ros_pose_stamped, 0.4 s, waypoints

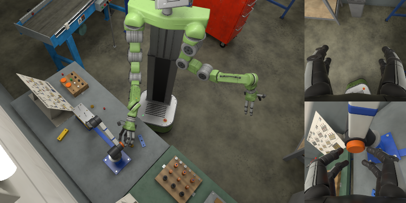R 732 -92 192, 88 -1 -47, -37 -65 -67, 56, tips 18 -36 147, 18 36 147, -18 25 145, -18 -25 145. L 269 719 261, 17 47 -87, 91 -42 -5, 126, tips 18 74 147, 18 -74 147, -18 -74 147, -18 74 147. Base. Camera 1137 137 1505, -50 -9 -86, -23 97 4
right_pose: {position: {x: 0.7316, y: -0.0919, z: 0.1924}, orientation: {x: -0.777, y: 0.364, z: -0.468, w: 0.212}}
right_gripper: {position: 0.0559}
right_thumb: {thumb_x: 0.0181, thumb_y: -0.0362, thumb_z: 0.1466}
right_index: {index_x: 0.0184, index_y: 0.0357, index_z: 0.1467}
right_middle: {middle_x: -0.0184, middle_y: 0.0246, middle_z: 0.1448}
right_ring: {ring_x: -0.0184, ring_y: -0.0252, ring_z: 0.1448}
left_pose: {position: {x: 0.2691, y: 0.7193, z: 0.2605}, orientation: {x: -0.817, y: -0.516, z: -0.203, w: 0.160}}
left_gripper: {position: 0.1261}
left_thumb: {thumb_x: 0.0184, thumb_y: 0.0740, thumb_z: 0.1466}
left_index: {index_x: 0.0184, index_y: -0.0740, index_z: 0.1466}
left_middle: {middle_x: -0.0184, middle_y: -0.0740, middle_z: 0.1466}
left_ring: {ring_x: -0.0184, ring_y: 0.0740, ring_z: 0.1466}
base: {forward: 0.0000, left: 0.0000, turn_left: 0.000}

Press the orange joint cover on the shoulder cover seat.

right_pose: {position: {x: 0.7339, y: -0.0667, z: 0.2124}, orientation: {x: -0.777, y: 0.369, z: -0.465, w: 0.210}}
right_gripper: {position: 0.0524}
right_thumb: {thumb_x: 0.0187, thumb_y: -0.0343, thumb_z: 0.1466}
right_index: {index_x: 0.0184, index_y: 0.0355, index_z: 0.1467}
right_middle: {middle_x: -0.0184, middle_y: 0.0336, middle_z: 0.1466}
right_ring: {ring_x: -0.0184, ring_y: -0.0335, ring_z: 0.1463}
left_pose: {position: {x: 0.2693, y: 0.7185, z: 0.2611}, orientation: {x: -0.816, y: -0.517, z: -0.201, w: 0.158}}
left_index: {index_x: 0.0184, index_y: -0.0741, index_z: 0.1465}
left_middle: {middle_x: -0.0184, middle_y: -0.0741, middle_z: 0.1465}
base: {forward: -0.0001, left: -0.0005, turn_left: 0.000}
